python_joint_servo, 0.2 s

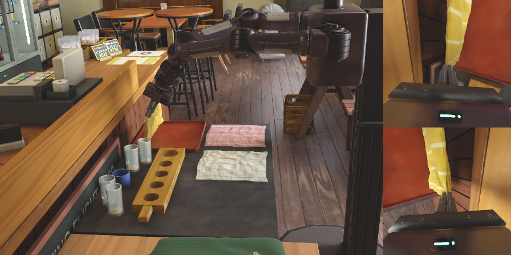R joints 95 8 -122 40 -48 9 41, 775 -141 152, 49 2 -87, 87 3 49, 2. L joints 93 -1 -118 34 -54 5 45, 765 81 148, 48 2 -88, -88 -4 -48, 2. Torso joints 749. Base. Camera 278 1778 744, 17 -92 -35, -99 -16 -5
right.servo_j([1.661, 0.138, -2.121, 0.707, -0.839, 0.149, 0.708])
right.gripper.move(0.002)
left.servo_j([1.615, -0.016, -2.055, 0.591, -0.936, 0.079, 0.790])
left.gripper.move(0.002)
torso.move(0.749)
base.move(0.000, 0.000, 0.000)

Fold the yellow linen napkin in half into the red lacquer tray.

right.servo_j([1.616, 0.092, -2.142, 0.584, -0.814, 0.188, 0.681])
right.gripper.move(0.000)
left.servo_j([1.549, -0.164, -2.205, 0.328, -0.876, 0.241, 0.789])
left.gripper.move(0.000)
torso.move(0.748)
